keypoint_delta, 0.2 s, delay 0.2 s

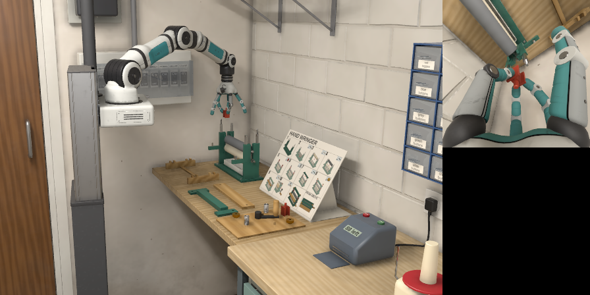R 30 471 2603, -1 100 -1, -39 1 92, 24, tips 0 -19 146, 89 -29 145, 12 17 146, -13 17 146, -90 -29 145. Base. Camera 1598, 0 25 97, 100 -1 0

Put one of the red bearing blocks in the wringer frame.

R501561505494500516505499489t500515492i501499500m496488494r503488495l500500500 B500500500
